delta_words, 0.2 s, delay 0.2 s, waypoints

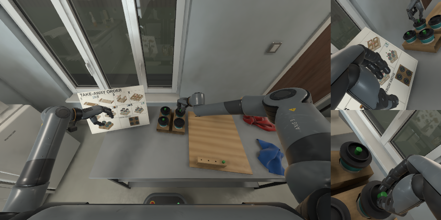R 115 618 549, -4 100 3, -47 -5 88, 5, tips 17 33 124, 24 56 125, 6 53 123, -14 42 57. L -341 519 380, 21 97 13, -60 23 -77, 44, tips 17 -17 124, 26 -77 124, 6 -77 124, -15 -77 121. Base. Head 0 49. Camera 723, 0 75 66, 100 0 0

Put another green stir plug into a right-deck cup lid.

R right 1 up 2 tipaway 0 open 9t500495500i501506500m500506500r500499501 L right 0 tipaway 0 open 1t500500500i500501500m500501500r500500500 B500500500 E500500
